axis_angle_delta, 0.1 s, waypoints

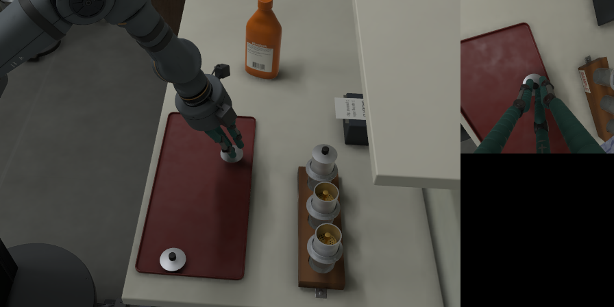R 620 137 55, 33 15 -93, 87 34 36, 16. Camera 673 -662 979, -5 64 -76, 100 7 0

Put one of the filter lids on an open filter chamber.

position: 2.3 -1.9 3.1; rotation: 0.42 -0.86 -0.29 0.5; gripper: 0.0
